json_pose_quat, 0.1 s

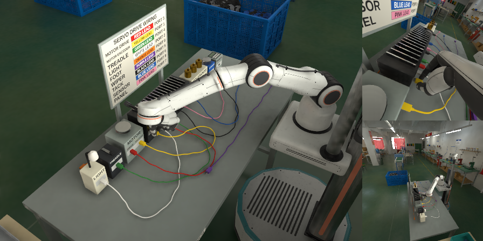R 634 395 75, 25 0 -97, -3 -100 -1, 2, tips 21 49 177, 23 81 179, 9 64 89, -14 61 79, -31 59 72. Base. Camera -27 1218 1095, 40 -62 -67, -85 -53 -1
{"arm": {"position": [0.634, 0.395, 0.075], "rotation": [0.001, -0.992, 0.016, -0.127], "gripper": 0.002, "thumb": [0.021, 0.049, 0.177], "index": [0.023, 0.081, 0.179], "middle": [0.009, 0.064, 0.089], "ring": [-0.014, 0.061, 0.079], "little": [-0.031, 0.059, 0.072]}, "base": [0.000, 0.000, 0.000]}

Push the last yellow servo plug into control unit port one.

{"arm": {"position": [0.635, 0.396, 0.076], "rotation": [-0.002, -0.991, 0.020, -0.132], "gripper": 0.000, "thumb": [0.025, 0.072, 0.170], "index": [0.027, 0.059, 0.171], "ring": [-0.014, 0.061, 0.080], "little": [-0.031, 0.059, 0.073]}}
